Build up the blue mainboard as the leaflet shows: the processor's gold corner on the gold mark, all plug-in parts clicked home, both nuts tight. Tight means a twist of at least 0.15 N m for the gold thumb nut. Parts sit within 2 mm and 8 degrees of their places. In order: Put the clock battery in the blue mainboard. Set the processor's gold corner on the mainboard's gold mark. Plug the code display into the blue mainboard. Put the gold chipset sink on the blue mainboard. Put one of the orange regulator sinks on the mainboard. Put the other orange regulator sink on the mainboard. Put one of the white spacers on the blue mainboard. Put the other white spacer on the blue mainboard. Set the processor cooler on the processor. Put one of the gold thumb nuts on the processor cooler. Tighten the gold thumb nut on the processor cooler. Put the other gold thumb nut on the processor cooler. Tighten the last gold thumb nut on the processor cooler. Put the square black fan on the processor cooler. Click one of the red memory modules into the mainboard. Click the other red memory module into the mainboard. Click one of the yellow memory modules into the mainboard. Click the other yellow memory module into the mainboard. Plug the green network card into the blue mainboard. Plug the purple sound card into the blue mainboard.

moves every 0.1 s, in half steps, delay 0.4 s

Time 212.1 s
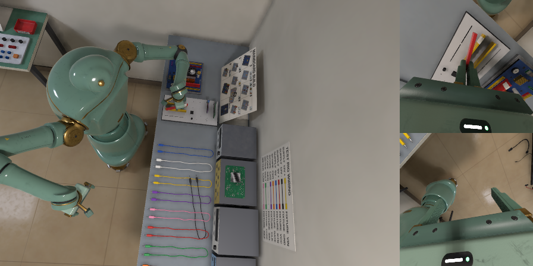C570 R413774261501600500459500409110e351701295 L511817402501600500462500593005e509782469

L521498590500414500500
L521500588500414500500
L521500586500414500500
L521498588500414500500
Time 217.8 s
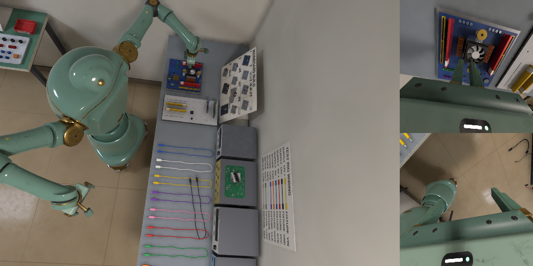C570 R413774262500600500459500409110e351701295 L527815469501600501494501400015e470752514

L469498395
L467500395
L467502395
L470506401
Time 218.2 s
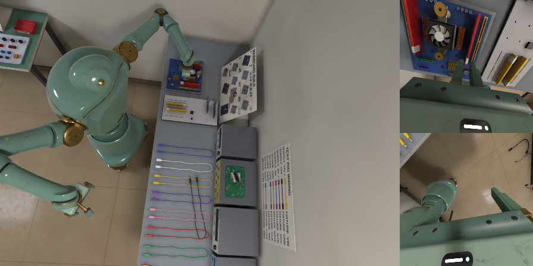C570 R413774262500600500459500409110e351701295 L520815447500600501495501400015e482762508

L476524422
L482544446498500500505
L489544473
L497532492498500500497
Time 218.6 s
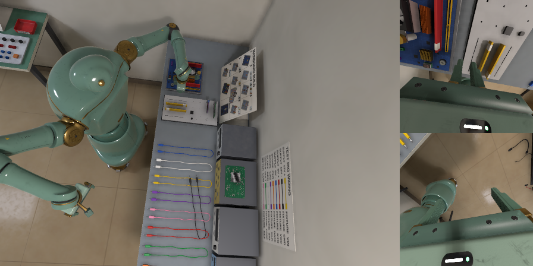C570 R413774262500600499459500409110e351701295 L513815424500600501495501400018e498772493

L500522500
L500514500
hold
hold
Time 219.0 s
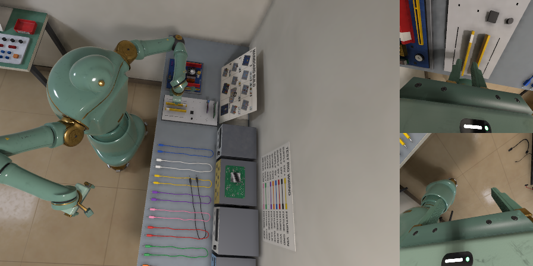C570 R413774262500600500459500409110e351701295 L509823411500600501495501400023e504778482

L498500502
hold
hold
hold
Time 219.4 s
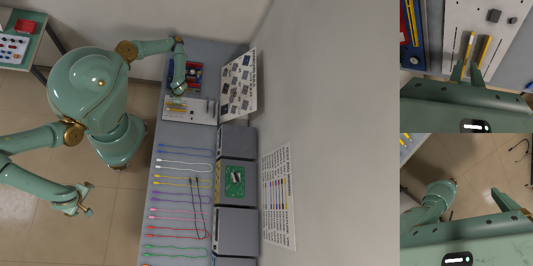C570 R413774262500600500459500409110e351701295 L509826411500600501495501400020e503780482

hold
L500504500
L500510500
L500520500500500498500
L502526502498500496500
L500528502
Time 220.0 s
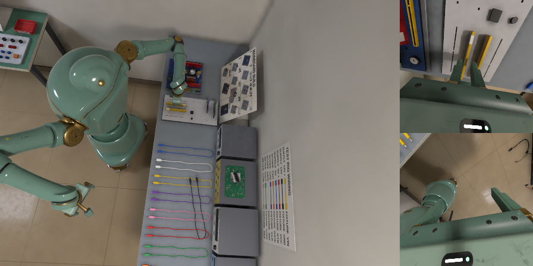C570 R413774262500600500459500409110e351701295 L509826411500600501495501400020e503780482

L500526502
L500518500500500500500
L500510498
L498506500
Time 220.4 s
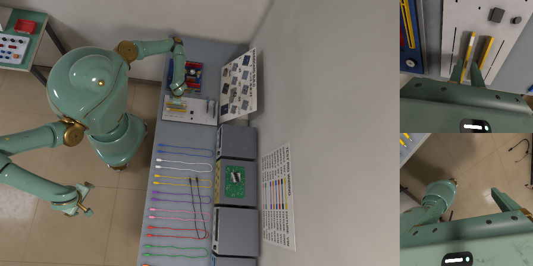C570 R413774262500600500459500409110e351701295 L510830411501600500494500400020e502783483

hold
hold
L500498500
L500498500500500500480
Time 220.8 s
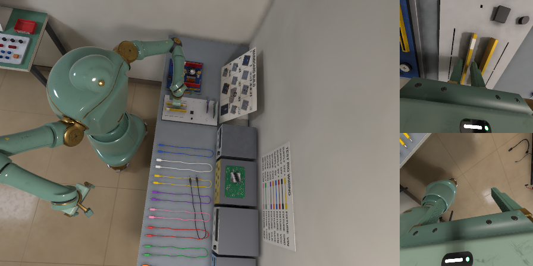C570 R413774262500600500459500409110e351701295 L510835411501600500494500400020e501785483

hold
hold
hold
hold
hold
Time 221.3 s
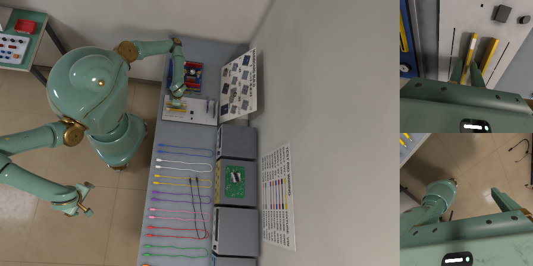C570 R413774262500600500459500409110e351701295 L510835411501600500495500400018e501785483

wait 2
L500494500
L500486500
L500480500500502500500
L500474502500510500500
L503464506500534500500e502490502
L505458510500558500500
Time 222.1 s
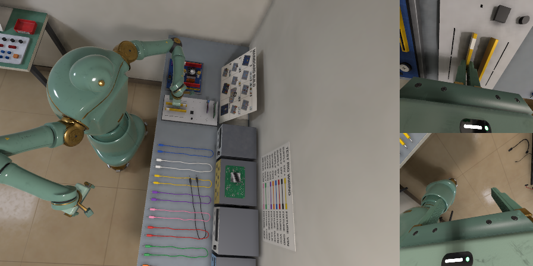C570 R413774262500600500459500409110e351701295 L510834411501600500495500400005e501785483

L508460515500572500500
L512466521500578500500
L517474526502582500500
L519482530502584500500e486502518
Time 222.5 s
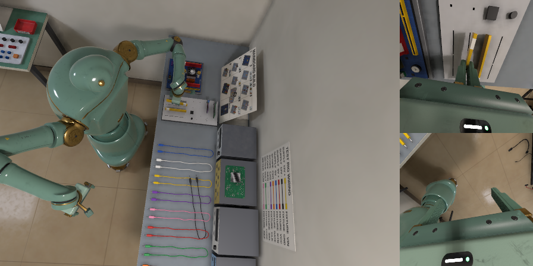C570 R413774262500600500459500409110e351701295 L510828412501600499477500403005e501782483

L519488530500582500500e482508518
L517494530500582500500e482508520
L519498532500584500500e484508518
L519500530502584500500e484512518
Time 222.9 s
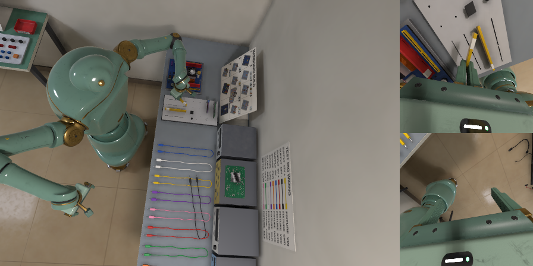C570 R413774262500600500459500409110e351701295 L513821417500600499426500433005e500780487

L519500530502584498500
L517498530500582498500
L517498530500582500500
L519500530500584500500e485514508
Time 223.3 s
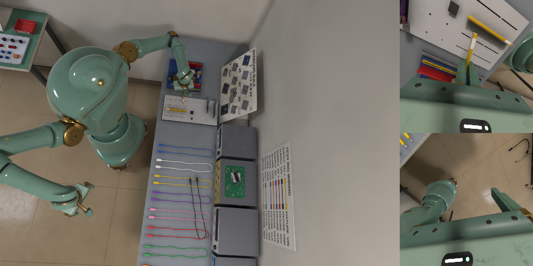C570 R413774262500600500459500409110e351701295 L517820424499600499401499488005e496781491

L521500532502584500500e484520506
L520500534502582498500e484518506
L522500534500582498500e485508512
L522502536500582500500e487502513
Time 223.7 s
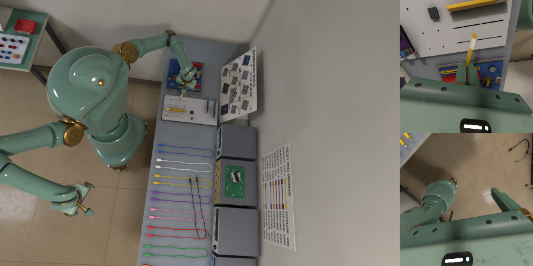C570 R413774262501600500459500409110e351701295 L521820430499600499413499549005e493783494

L522512534502580500500e487504511
L517522528500570498500e484516506
L510526517500552498500
L505524508500532498500
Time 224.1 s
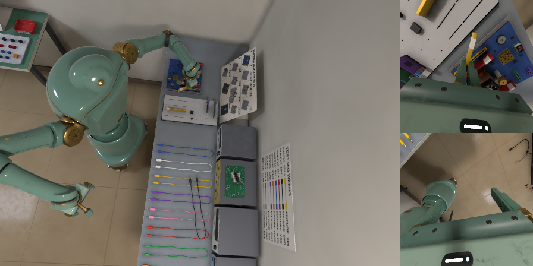C570 R413774262501600500459500409110e351701295 L526820437499600500457500590005e490786495

L502520502
L500514500502504500500
L500508500
hold
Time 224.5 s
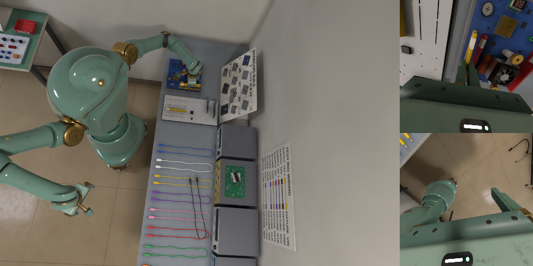C570 R413774262501600500459500409110e351701295 L529825442499600500502500600005e486790497

hold
L498498500
hold
hold
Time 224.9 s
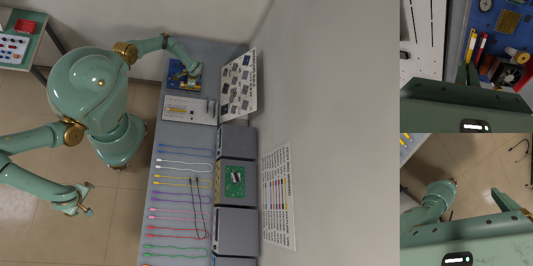C570 R413774262500600500459500409110e351701295 L529828443500600501506499600005e485793496

hold
L498502500498500500500
L496504500
L496506500498500502500
L496506500
L498506500
L500506500
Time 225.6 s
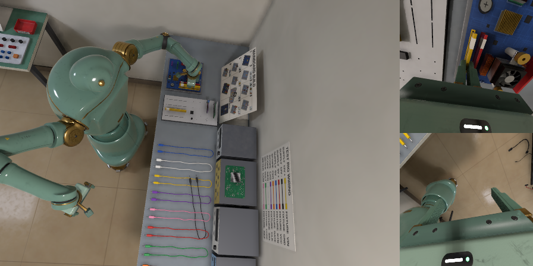C570 R413774262500600500459500409110e351701295 L529828443500600500505500600005e485793496

L500508500
L500508500
L498510500
L498512500
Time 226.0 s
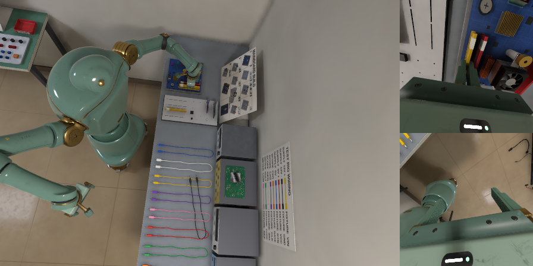C570 R413774262500600500459500409110e351701295 L529829443499600500505500600005e484794496

L500514500
L500516500
hold
hold
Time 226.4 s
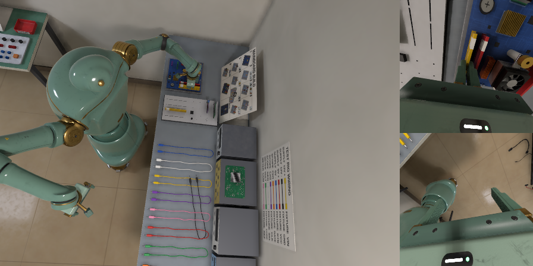C570 R413774262501600500459500409110e351701295 L529830442499600500505500600005e484795495

hold
hold
L498506500
L498502500500500500515
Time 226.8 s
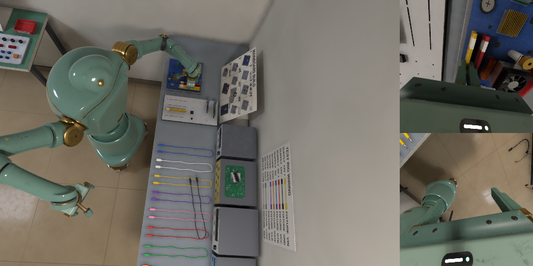C570 R413774262501600500459500409110e351701295 L529831442499600500505500600005e484796495

L498502500500500500506
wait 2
L500496500
L500486500
L500470498
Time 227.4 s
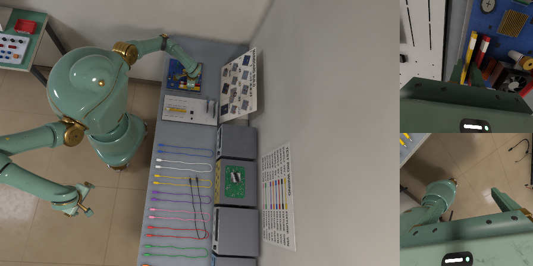C570 R413774262500600500459500409110e351701295 L529832442499600500505500600012e484795495

L493448489e521464504
L485434471e530456499
L470454445e536470482
L459482418500500500505e543488464
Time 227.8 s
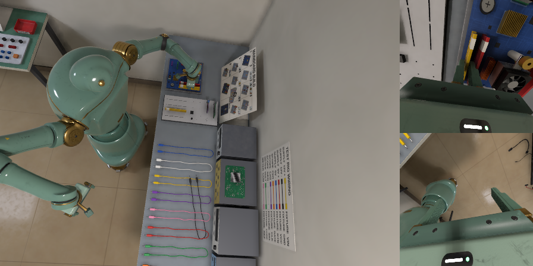C570 R413774262500600500459500409110e351701295 L529830442499600500505500600011e484795496

L454496404e547500449
L454498404e548502441
L452498404
L452500406498500500504
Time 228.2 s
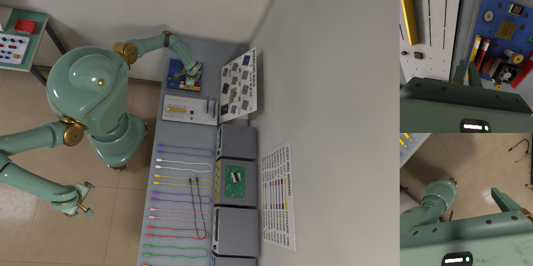C570 R413774262500600500459500409110e351701295 L525820436500600500505500600011e490787495

L459510418
L469522437
L482526466
L493524489
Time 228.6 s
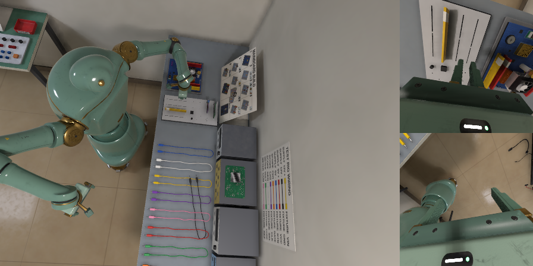C570 R413774262500600500459500409110e351701295 L516819415500600500505500600016e500787482

L498520498
L500514500
hold
hold
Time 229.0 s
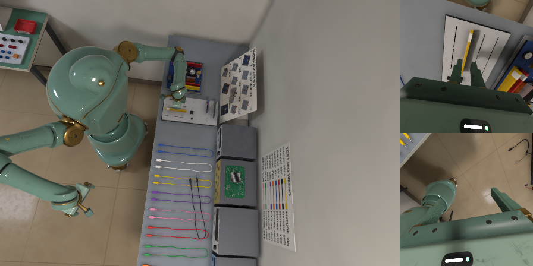C570 R413774261500600500459500409110e351701295 L509823402500600500505500600020e505790471

hold
hold
hold
hold
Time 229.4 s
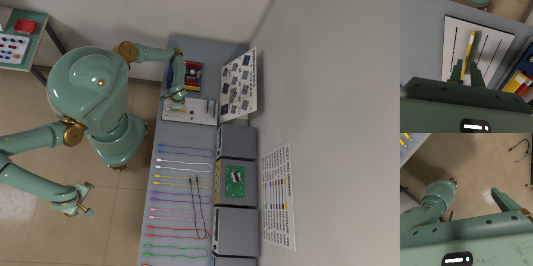C570 R413774262500600500459500409110e351701295 L509826402500600500505500600020e503793471

hold
L498504500
L498510498502500498500
L498520498
L498526500504500498500
L498528500
L498526500
L498518502
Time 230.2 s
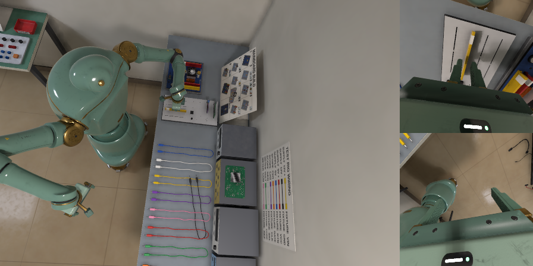C570 R413774262500600500459500409110e351701295 L509827401500600500505500600020e503794470

L500510502
L500504500
hold
hold
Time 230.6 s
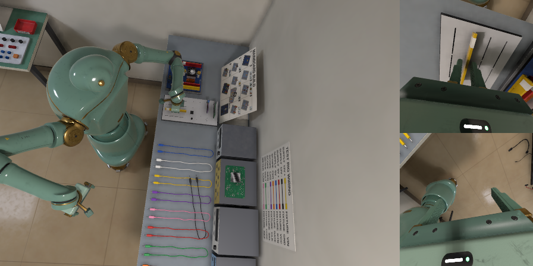C570 R413774262500600500459500409110e351701295 L509833401501600502505498600020e501798470

L500500500500500500480
hold
hold
hold
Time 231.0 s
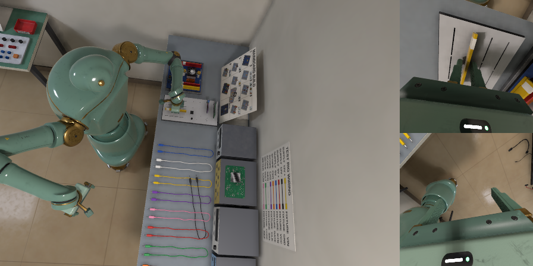C570 R413774262500600500459500409110e351701295 L509835402501600502505498600020e500799470

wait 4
L500492500
L500486500
L498476502
L500464504
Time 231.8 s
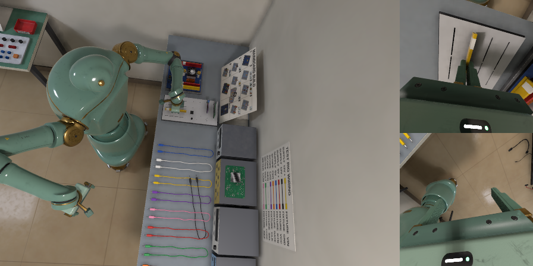C570 R413774262500600500459500409110e351701295 L509835401501600502505498600005e500799470

L503442514
L505424530
L512430559
L521450584e476460577
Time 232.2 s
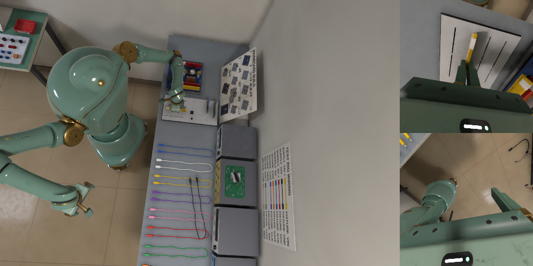C570 R413774262500600500459500409110e351701295 L509831402501600502505498600005e502796470

L524472598
L525490604500500502500
L527498608
L527500608500500500500
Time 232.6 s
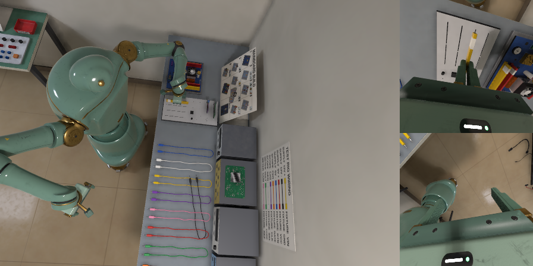C570 R413774261501600500459500409110e351701295 L511817411502600501505499600005e505784477

L525500606500500500500
L525500606
L525500606500500502500
L527498604
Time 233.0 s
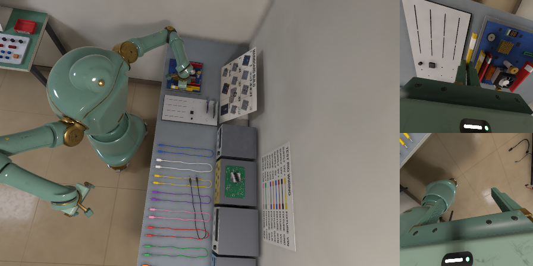C570 R413774262501600500459500409110e351701295 L517815433501600501505499600005e493779496

L529496604
L529496606498500496500
L527500606
L525506604
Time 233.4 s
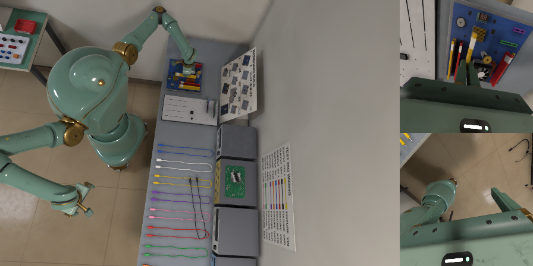C570 R413774262501600500459500409110e351701295 L522815456499600501505499600005e478759511

L521528586
L515548567
L508552537
L503542514
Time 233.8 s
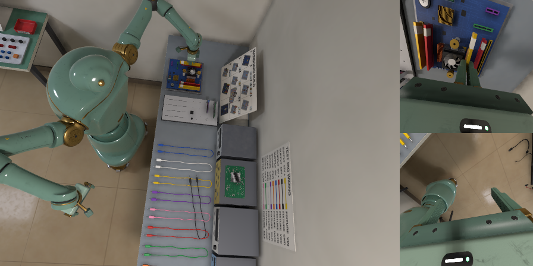C570 R413774262501600500459500409110e351701295 L528815479500600499505501600005e468739513

L500528500
L498516498
L498508498
hold
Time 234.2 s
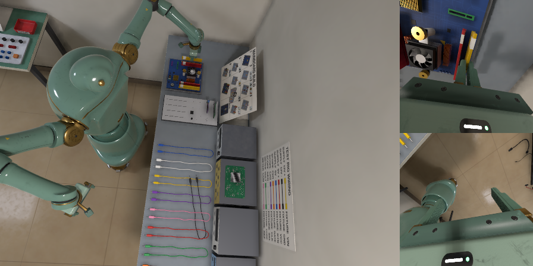C570 R413774262501600500459500409110e351701295 L531824491500600500505500600005e468741513

hold
hold
hold
hold
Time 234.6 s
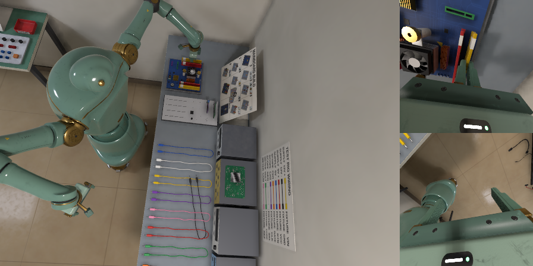C570 R413774262501600500459500409110e351701295 L531828491501600500505500600005e469743513

hold
L500500500
L502502500502500498500
L502504502
L502506502502502498500
L500506500500500498500
L500506500
L500506500
L500508500
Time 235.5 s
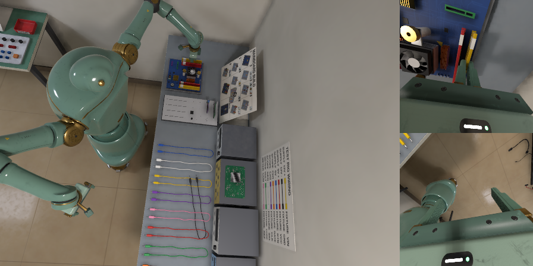C570 R413774262500600500459500409110e351701295 L532828491501600501505499600005e469743513

L500510500
L500512500500500500500
L500516500
L500518500
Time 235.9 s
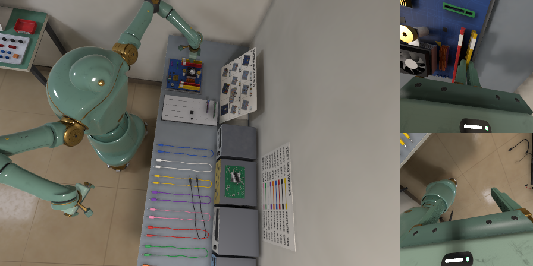C570 R413774262501600500459500409110e351701295 L532829491502600501506499600005e469744513

L500518500
hold
hold
hold
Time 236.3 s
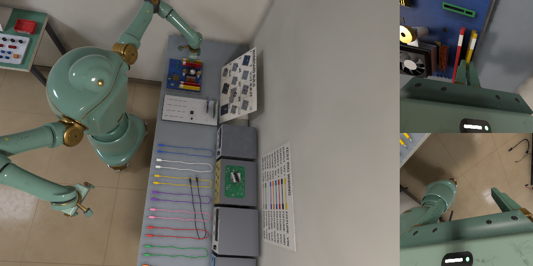C570 R413774261501600500459500409110e351701295 L532830491503600501506499600005e469744513

L500508500
L500504500500500500514
L500502500500500500506
hold
hold
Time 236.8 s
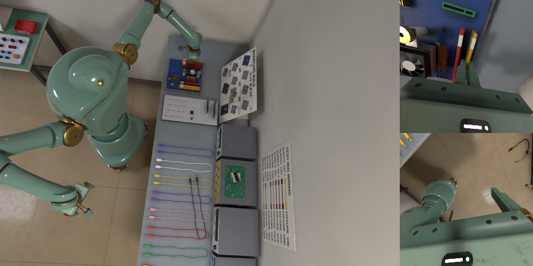C570 R413774261501600500459500409110e351701295 L532831491502600501506499600005e470745513

L500496498
L500486500
L500468500
L503442490500492500500
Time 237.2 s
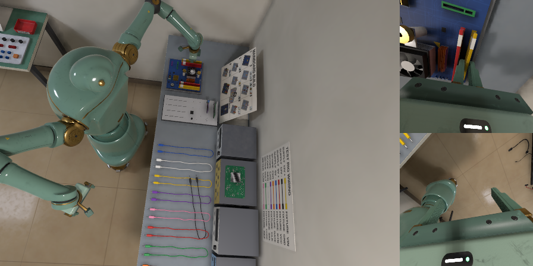C570 R413774262500600500459500409110e351701295 L532831491502600501506499600011e470745513

L510428475500482500500
L525440447500470500500
L538468418500462502500
L543488405498456502500
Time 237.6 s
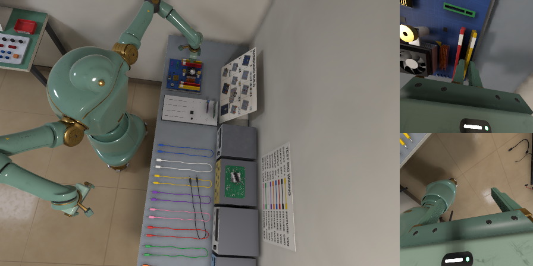C570 R413774262500600500459500409110e351701295 L532828491502600501506499600011e469743513

L543496407498450500504e569672463
L543496407500446500500e576650436
L548494399502444498500
L550494394502442500500
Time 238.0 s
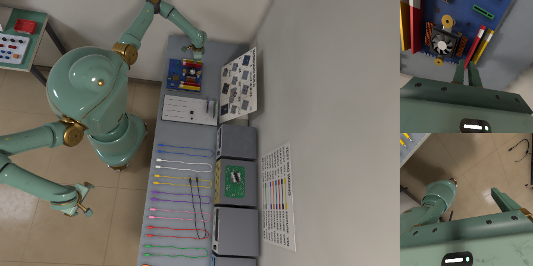C570 R413774262501600500459500409110e351701295 L537816480502600501486499599011e473747512

L548494395500442500503
L546492397500442498500
L544494399500442498500
L544494401500444498500
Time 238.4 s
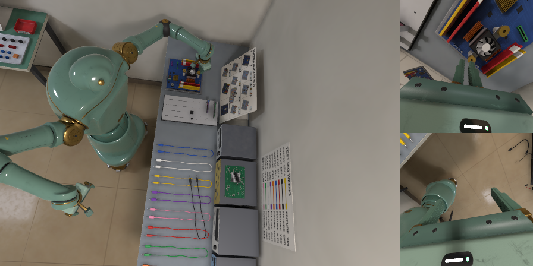C570 R414774262500600499459500409110e351700295 L546815460501600501448500586011e488775501

L544494399498446498500
L546494397498450498504
L544496399498454498500
L539502412500462498497
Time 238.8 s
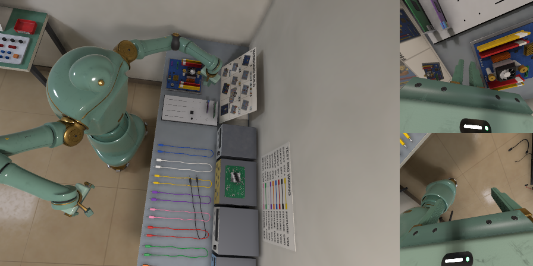C570 R413774262500600499459500409110e351701295 L556814438500600502417499556014e503778482

L533508426500470498500
L519518454500482498500
L508524481498492498500
L502522498
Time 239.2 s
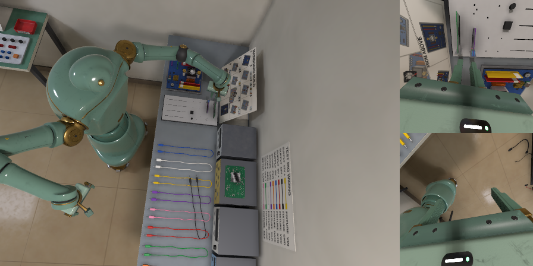C570 R413774262500600499459500409110e351701295 L566813416500600501402499521018e513776461

L500516500
L500508500
hold
hold
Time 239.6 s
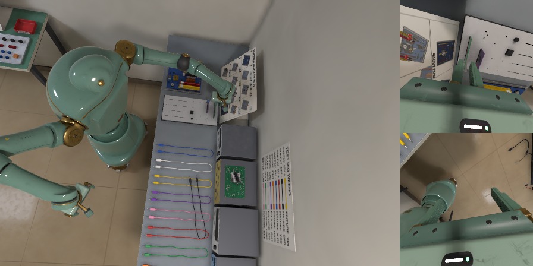C570 R413774261500600500459500409110e351701295 L571816405500600501400500506015e515775449

hold
L498500500
hold
hold
L498504500500498500500
